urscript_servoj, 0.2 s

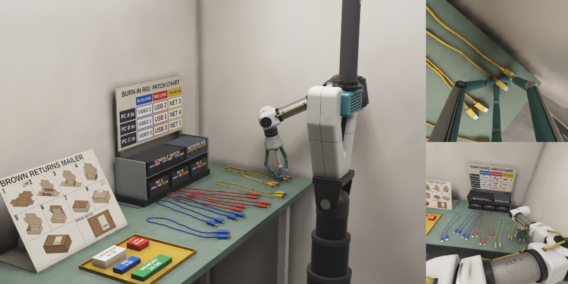R joints 79 75 -105 93 80 -77 -166, 434 -595 15, -18 -14 -97, -97 -12 20, 9, tips 0 -10 200, 14 6 203, -7 3 201. Torso joints 416. Base. Camera -510 1583 781, 50 -83 -25, -86 -51 0
servoj([1.3828, 1.3084, -1.8264, 1.6306, 1.4044, -1.3522, -2.9028])
rq_move(242)
set_thumb([0.000, -0.010, 0.200])
set_index([0.014, 0.006, 0.203])
set_middle([-0.007, 0.003, 0.201])
set_torso([0.416])
set_base([0.000, 0.000, 0.0000])

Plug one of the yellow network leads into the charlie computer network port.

servoj([1.3942, 1.3163, -1.8186, 1.6408, 1.4067, -1.3690, -2.9046])
rq_move(255)
set_thumb([0.000, -0.006, 0.199])
set_index([-0.003, -0.002, 0.197])
set_middle([0.004, 0.002, 0.196])
set_base([0.000, 0.000, 0.0001])
